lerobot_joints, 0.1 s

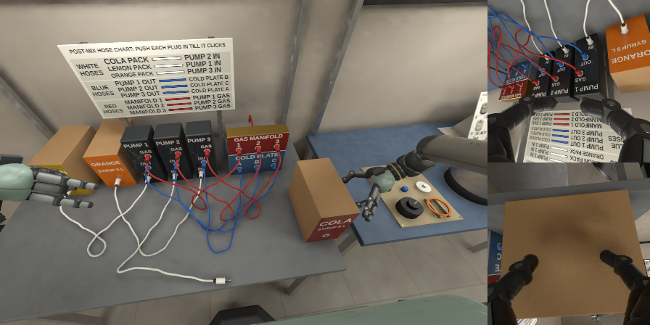R joints 89 64 -131 63 -41 69 -77, 481 -440 126, -1 79 -62, -100 0 1, 74, tips 0 -47 145, 23 102 129, 0 46 146, -23 103 129. L joints 119 99 -107 123 -61 9 -7, 491 390 333, 54 -38 -75, 58 82 0, 25, tips 0 22 129, 23 -102 129, 0 -21 131, -23 -103 129. Torso joints 813. Base. Camera 132 -10 738, 66 -9 -75, -13 -99 0
{"right_j1.pos": 88.8, "right_j2.pos": 64.1, "right_j3.pos": -131.4, "right_j4.pos": 62.8, "right_j5.pos": -40.9, "right_j6.pos": 69.1, "right_j7.pos": -77.2, "right_grip.pos": 59, "right_thumb_x.pos": 0.0, "right_thumb_y.pos": -46.6, "right_thumb_z.pos": 144.8, "right_index_x.pos": 23.0, "right_index_y.pos": 102.3, "right_index_z.pos": 129.2, "right_middle_x.pos": 0.0, "right_middle_y.pos": 45.5, "right_middle_z.pos": 146.3, "right_ring_x.pos": -23.0, "right_ring_y.pos": 102.7, "right_ring_z.pos": 129.2, "left_j1.pos": 119.1, "left_j2.pos": 99.4, "left_j3.pos": -107.4, "left_j4.pos": 122.9, "left_j5.pos": -60.5, "left_j6.pos": 9.2, "left_j7.pos": -6.9, "left_grip.pos": 20, "left_thumb_x.pos": 0.0, "left_thumb_y.pos": 22.2, "left_thumb_z.pos": 128.7, "left_index_x.pos": 23.0, "left_index_y.pos": -102.4, "left_index_z.pos": 129.0, "left_middle_x.pos": 0.0, "left_middle_y.pos": -20.9, "left_middle_z.pos": 131.0, "left_ring_x.pos": -23.0, "left_ring_y.pos": -102.8, "left_ring_z.pos": 129.0, "t1.pos": 813.3, "forward.pos": 0.0, "left.pos": 0.0, "turn_left.pos": 0.0}

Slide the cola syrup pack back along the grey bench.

{"right_j1.pos": 85.1, "right_j2.pos": 63.5, "right_j3.pos": -129.3, "right_j4.pos": 62.1, "right_j5.pos": -38.4, "right_j6.pos": 68.0, "right_j7.pos": -76.4, "right_grip.pos": 59, "right_thumb_x.pos": 0.0, "right_thumb_y.pos": -46.2, "right_thumb_z.pos": 144.4, "right_index_x.pos": 23.0, "right_index_y.pos": 102.6, "right_index_z.pos": 129.0, "right_middle_x.pos": 0.0, "right_middle_y.pos": 45.5, "right_middle_z.pos": 146.2, "right_ring_x.pos": -23.0, "right_ring_y.pos": 102.9, "right_ring_z.pos": 129.2, "left_j1.pos": 119.1, "left_j2.pos": 99.6, "left_j3.pos": -107.4, "left_j4.pos": 123.0, "left_j5.pos": -60.6, "left_j6.pos": 9.3, "left_j7.pos": -6.9, "left_grip.pos": 20, "left_thumb_x.pos": 0.0, "left_thumb_y.pos": 22.9, "left_thumb_z.pos": 128.9, "left_index_x.pos": 23.0, "left_index_y.pos": -102.3, "left_index_z.pos": 129.1, "left_middle_x.pos": 0.0, "left_middle_y.pos": -21.0, "left_middle_z.pos": 131.2, "left_ring_x.pos": -23.0, "left_ring_y.pos": -102.4, "left_ring_z.pos": 129.4, "t1.pos": 813.4, "forward.pos": 0.0, "left.pos": -0.1, "turn_left.pos": 0.0}
